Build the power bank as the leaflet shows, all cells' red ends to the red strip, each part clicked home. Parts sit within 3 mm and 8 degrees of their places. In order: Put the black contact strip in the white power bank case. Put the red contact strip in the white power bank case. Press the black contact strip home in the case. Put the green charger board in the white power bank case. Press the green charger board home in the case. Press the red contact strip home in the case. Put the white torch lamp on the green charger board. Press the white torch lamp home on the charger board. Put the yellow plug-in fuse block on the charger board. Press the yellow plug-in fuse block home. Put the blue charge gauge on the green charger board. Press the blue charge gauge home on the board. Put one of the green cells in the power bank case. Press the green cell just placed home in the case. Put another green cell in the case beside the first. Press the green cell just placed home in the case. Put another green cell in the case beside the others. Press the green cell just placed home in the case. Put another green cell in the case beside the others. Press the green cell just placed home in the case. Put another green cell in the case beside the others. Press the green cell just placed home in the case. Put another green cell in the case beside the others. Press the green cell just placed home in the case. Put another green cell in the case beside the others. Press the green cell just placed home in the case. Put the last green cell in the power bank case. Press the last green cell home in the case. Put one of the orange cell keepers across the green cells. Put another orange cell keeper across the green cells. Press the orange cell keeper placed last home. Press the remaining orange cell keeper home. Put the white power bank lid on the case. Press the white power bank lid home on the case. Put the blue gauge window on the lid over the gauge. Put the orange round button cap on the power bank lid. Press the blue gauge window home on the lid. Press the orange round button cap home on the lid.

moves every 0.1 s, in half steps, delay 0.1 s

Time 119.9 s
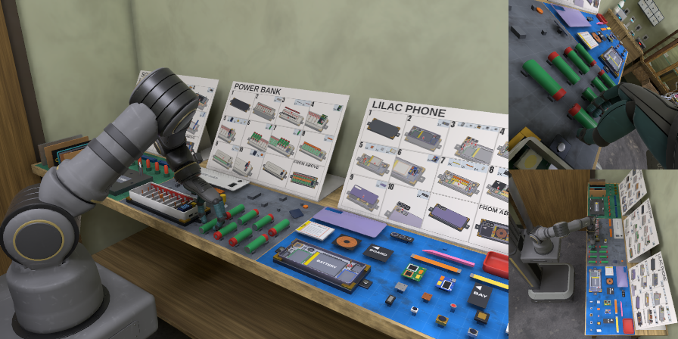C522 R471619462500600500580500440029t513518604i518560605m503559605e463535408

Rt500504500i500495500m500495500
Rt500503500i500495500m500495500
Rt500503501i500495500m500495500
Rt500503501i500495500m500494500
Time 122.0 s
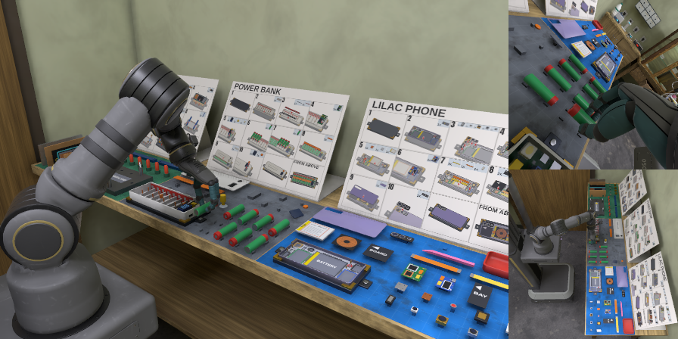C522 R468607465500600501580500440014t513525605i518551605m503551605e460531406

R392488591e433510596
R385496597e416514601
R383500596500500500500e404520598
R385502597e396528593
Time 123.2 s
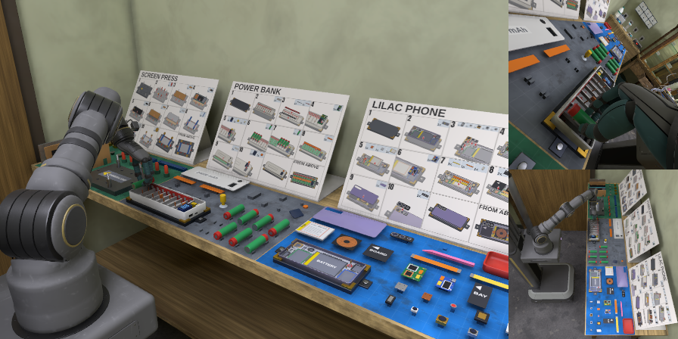C522 R421610505500600500580500440014t513525605i518551605m503551605e421550444

R497516503
hold
hold
hold
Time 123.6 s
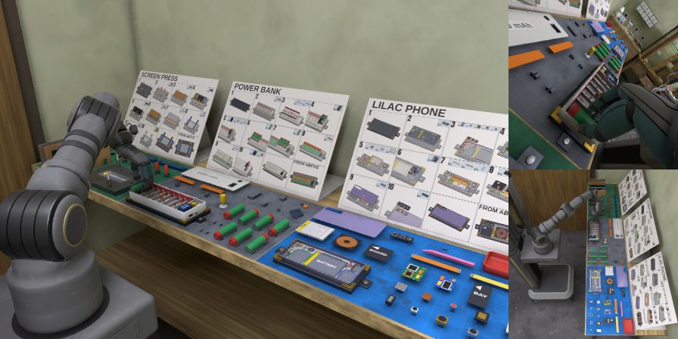C522 R420612506500600500580500440014t513525605i518551605m503551605e419552445

R501498498t500504499i500498500m500499500
Rt499500500i500499500m500500501
R501496498t500499500i500501500m500501500
R503494499499494502500t500498500i500502500m500502500
R507488503502470505500t500498500i500503500m500503500
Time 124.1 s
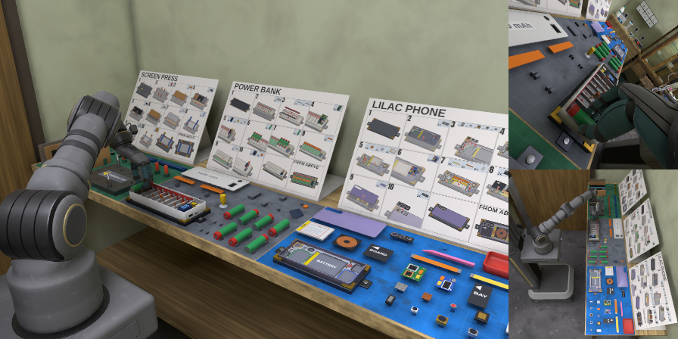C522 R420612505500600500580500440016t513523605i518552606m503552606e419552445

R515482506505440509500t500497500i500503500m500503500
R521484511505410513500t500492500i500509500m500509500
R527492514506392518500t500491500i500511500m500511500
R528498516503382519500e564430442
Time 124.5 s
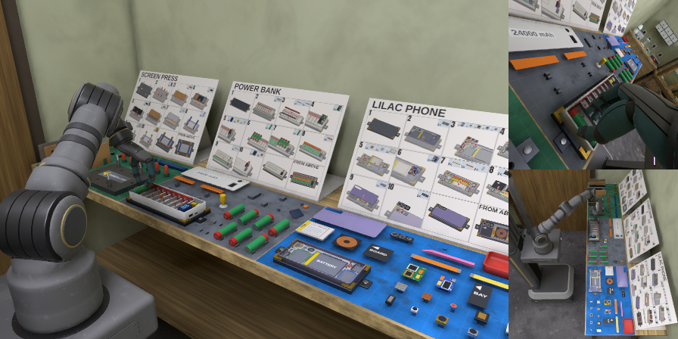C522 R421610507495600501593505464024t513520605i518557606m503556605e423543441

R525500517500382520500
R522506516497396516500
R517512511497418512500
R512518507499448508500
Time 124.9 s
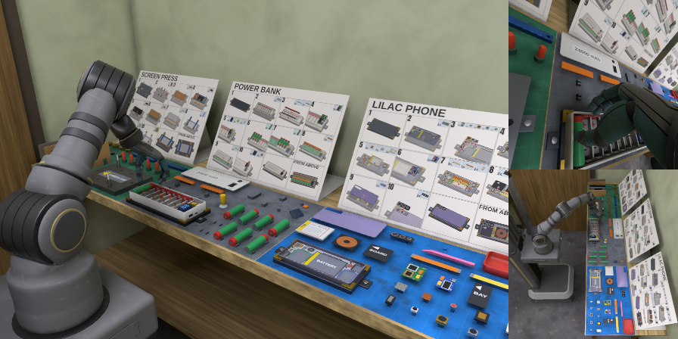C522 R425610509485599495594516529039t513513605i518565606m503565606e433533432

R507522503
R502522501
R501522498
R501528498
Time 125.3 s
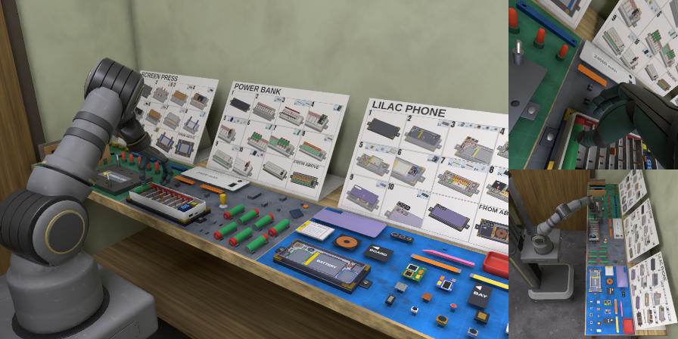C522 R426613510483598491584519550040t512513605i518565606m503565606e437533430

R501530498
Rt501501500
hold
Rt501503500
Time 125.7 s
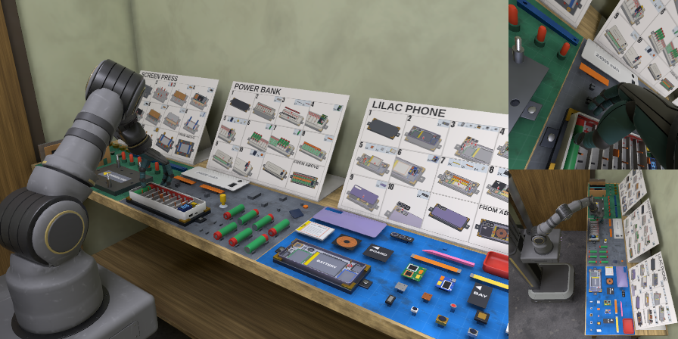C522 R427614511482598491584520550042t512511604i518565606m503565606e437534430

Rt501504501
R499522497
Rt502505501
R499510497t501506500i500496500m500496500
R498490495
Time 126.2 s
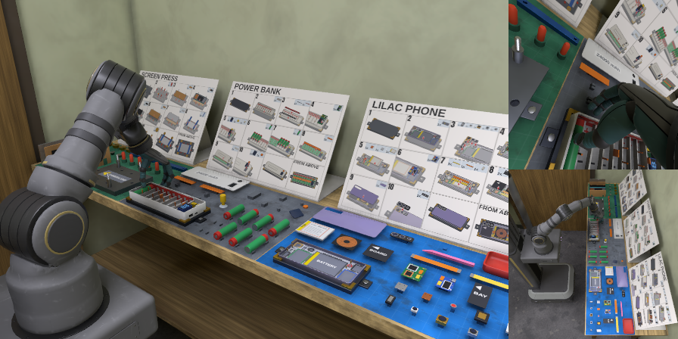C522 R427615511482598490584521550042t512511604i518565606m503565606e437534431

R507472490501506494500
R520458478502514494500t500505500
R542456457502526494500t500508499i500494499m501497499e505462463
R566462432503542493500t501518496i499487497m501493498e507454449
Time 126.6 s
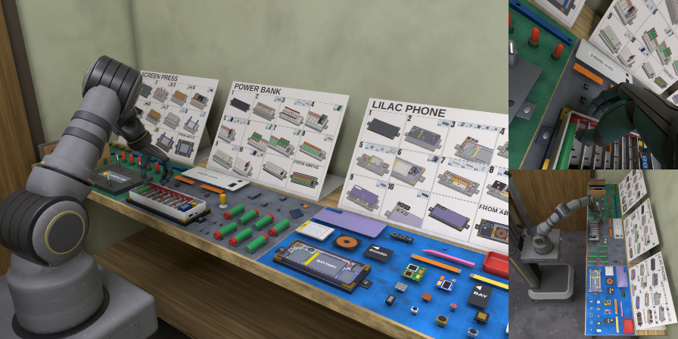C522 R428610508483598491587519546032t513516604i518561606m503561605e436531429

R585472412504554491500t500500501i500501500m500501500e504452439
R597480400502562490500t500495501m500503501e499454436
R602486393500564489500e495460439
R604492392500566489500t500496500e495466446
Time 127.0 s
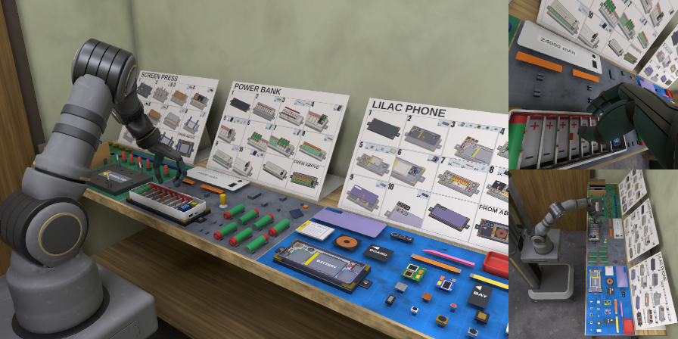C522 R442606494487599498597514519027t513520604i518560605m504561605e437524419

R604496392498566488500
R604498392498566490500
R604498392498566490500
R604498392496566490500
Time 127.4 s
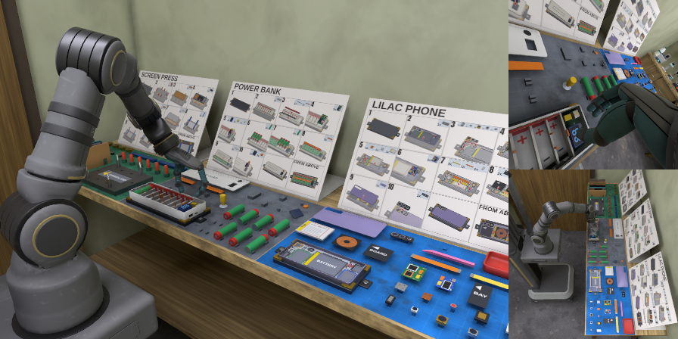C522 R460605477493600502598508481031t513518604i518561605m504561605e436518410

R598508398496564490500
R588522409495558491500
R569538429496544494500
R547552450495530496500
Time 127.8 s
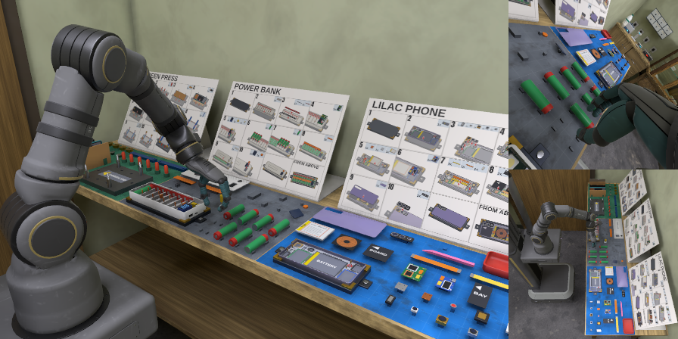C522 R476607460499600502585502447031t513518604i518561605m504561606e437517406

R527550472
hold
R503514497500502500500
hold
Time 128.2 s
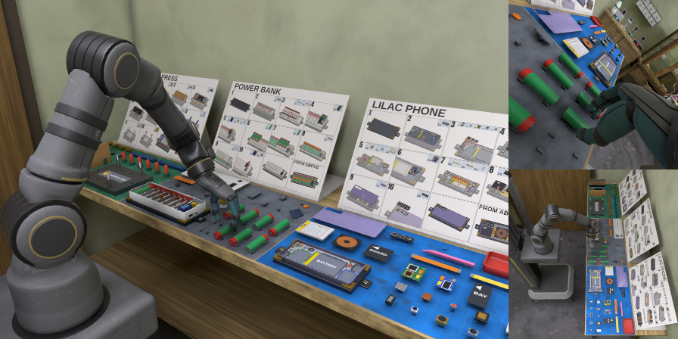C522 R481614455500600500579500439031t513518604i518561605m504561606e441519409

R500500500
hold
R502502501
R502516501e514508504
R502530501500498500500
R500528500
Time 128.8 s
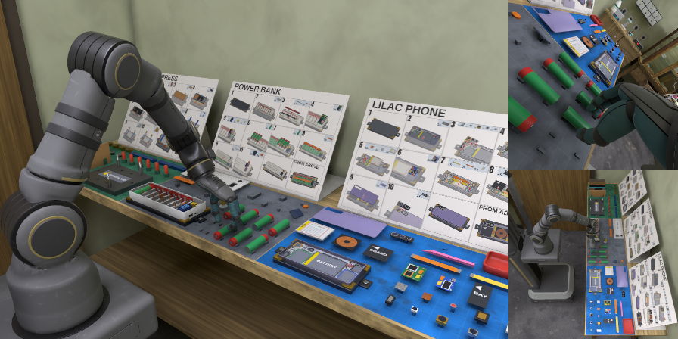C522 R480615455500600500579500439031t513518604i518561605m504561606e442520409

R500518500
R500506500
hold
hold
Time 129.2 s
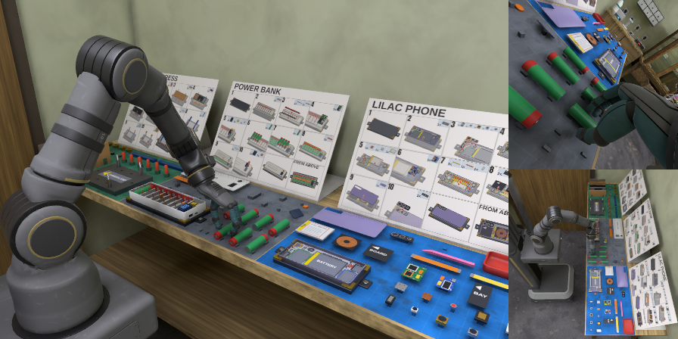C522 R480619455500600500580500439031t513518604i518561605m504561606e444521410

Rt500503500i500497500m500497500
Rt500505500i500495500m500494500
Ri500495500
Rt500504500i500495500m500494500
Rt500504500i500495500m500494500
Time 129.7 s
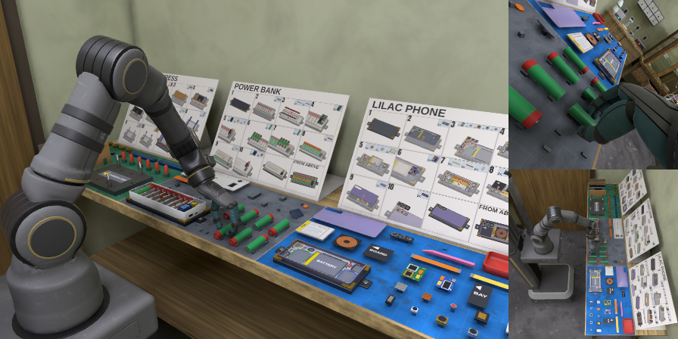C522 R480619455500600500580500439021t513522604i518556605m504556606e444521410

Ri500495500m500494500
Rt500503500i500495500m500499499
Rt499500500i500499500m500498499
Rt500504499i500497499m500497499
Rt501506498i499495498m500496499
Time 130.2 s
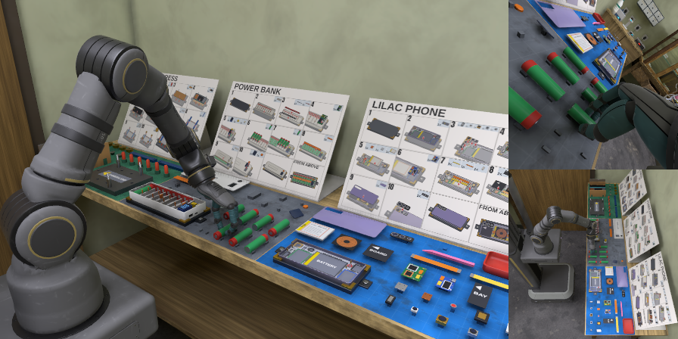C522 R480619455500600500580500439015t513525605i518552606m504553606e444521410

R500498500
R500490500t501506498m500495498
R500480500t500506499
R500464500m500496499
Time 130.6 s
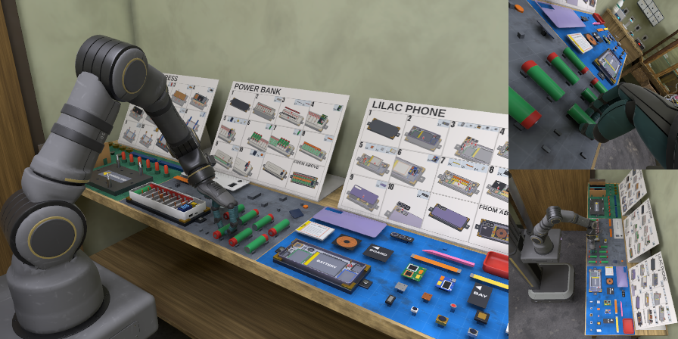C522 R480618455500600500580500439013t513525604i517551605m504551605e444521410

R503454499
R503462499
hold
R500492500
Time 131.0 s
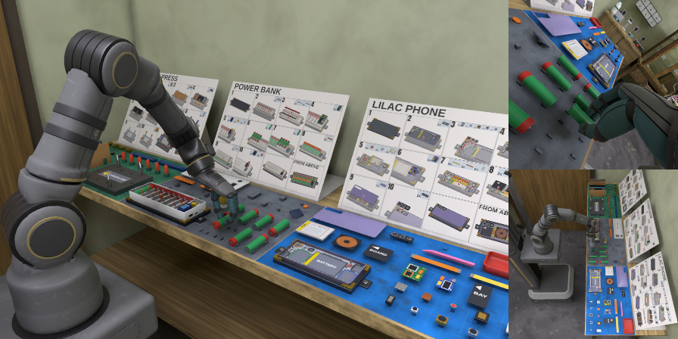C522 R480612455500600500580500439013t513525604i517551605m504551606e441519408

hold
hold
hold
R489476511503478503500
R473454523503454508500
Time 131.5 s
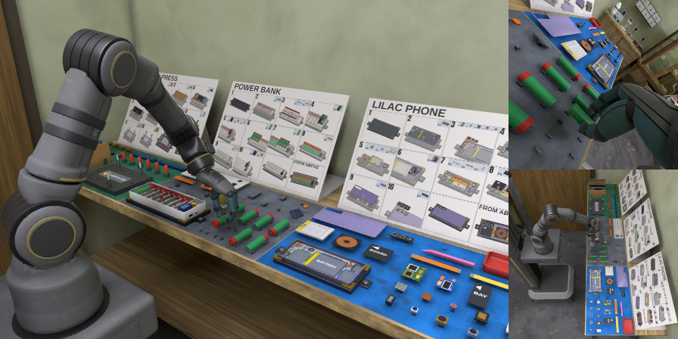C522 R480611455500600500580500439013t513525604i517551605m504551606e441519407

R456452538506426516500
R446466546507410520500
R442484554504398526500
R439492557500394526500
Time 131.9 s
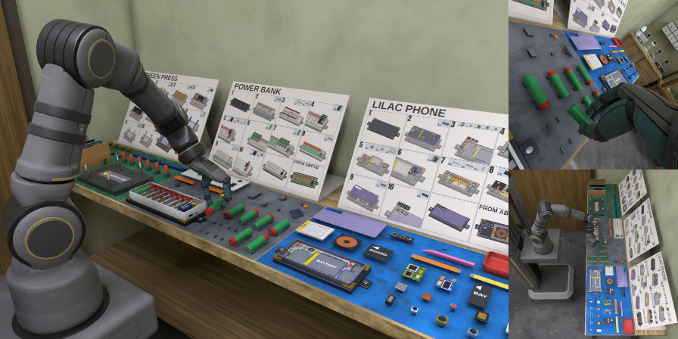C522 R474605460492600502595508471013t513525604i517551605m504551606e434514401

R438496559496392524500
R436498560495392522500
R436498560493392517500e523504503
R433498561493390512500e535510509
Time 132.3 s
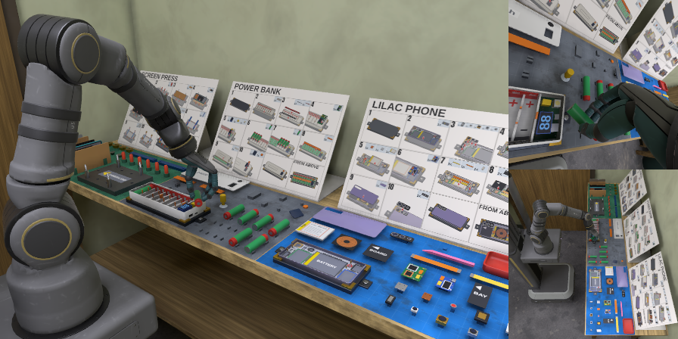C522 R463604470480598491593522531013t513525604i517551605m503551606e431513398

R433498561496390505500
R431500560503390499500
R431500555516392494500
R432502552526394489500
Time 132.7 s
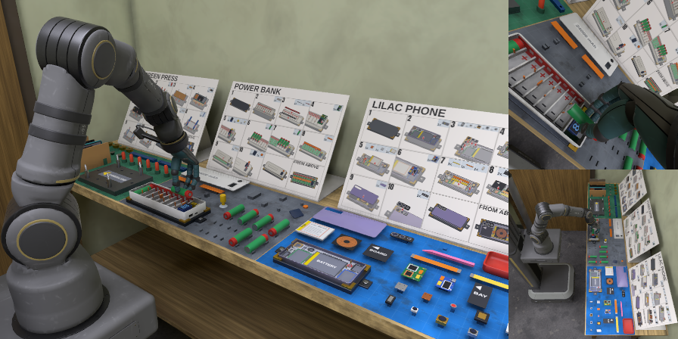C522 R451604480486596477555527579013t513525604i517551605m503551606e436514399

R434504548534396493500e552518490
R434508548535396495500e587538494
R435510551530394502500t499507498m500497499e625570507
R434512553522392505500
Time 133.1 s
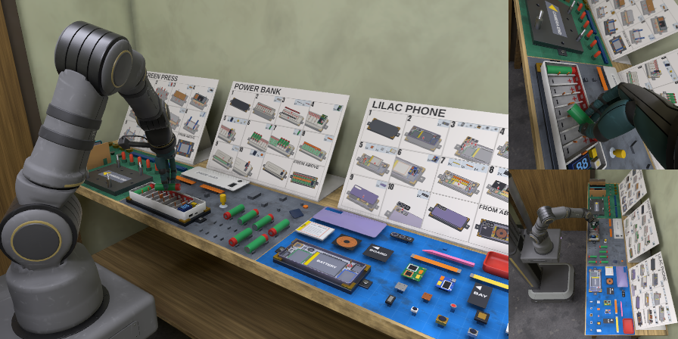C522 R440605489502599489499511599013t513525604i517551605m503551606e444517399

R435514555513392505500
R439518552507396503500
R449522544504414502500
R463524532502436501500
